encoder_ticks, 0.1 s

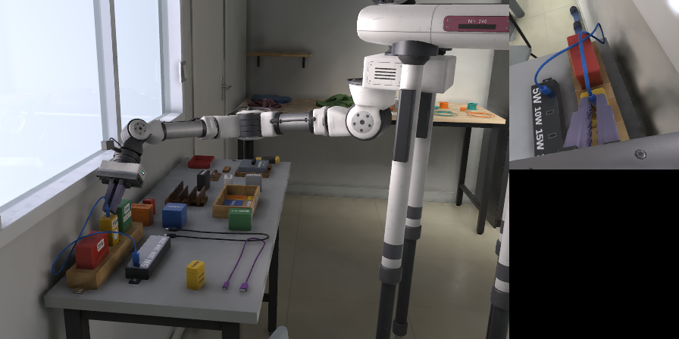R joints 4 81 -84 68 112 -59 -50, 757 471 951, -15 70 -70, 97 24 3, 8. Torso joints 667. Base. Camera -95 1400 1400, 42 -86 -27, -90 -44 1
2091,2974,1095,2816,3317,1381,1481,8,667,0,0,2048

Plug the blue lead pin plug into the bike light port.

2088,2992,1078,2817,3328,1378,1492,20,666,0,0,2048
